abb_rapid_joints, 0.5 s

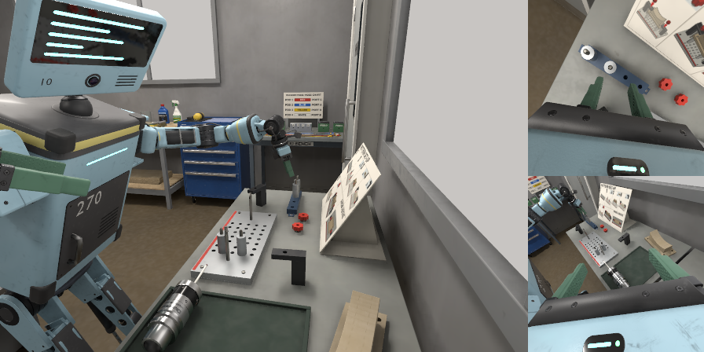R joints 35 63 47 128 -61 90 -6, 332 -352 390, 56 71 -43, 79 -62 1, 110. L joints 95 56 -62 75 -110 86 29, 613 475 139, 30 6 -95, 24 -97 1, 45. Torso joints 450. Base. Camera 641 -687 508, -11 94 -32, 99 11 -2
T_ROB_R: MoveAbsJ [35.5,63.0,46.7,127.5,-61.3,90.1,-5.7], vmax, fine, tool0;
T_ROB_R: g_MoveTo 110.0;
T_ROB_L: MoveAbsJ [95.5,56.4,-61.7,75.3,-110.4,86.0,28.7], vmax, fine, tool0;
T_ROB_L: g_MoveTo 44.9;
Set_torso [449.8];
Set_base [0.0,0.0,0.0];

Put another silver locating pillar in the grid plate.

T_ROB_L: MoveAbsJ [94.7,55.1,-62.1,70.2,-112.0,83.7,28.8], vmax, fine, tool0;
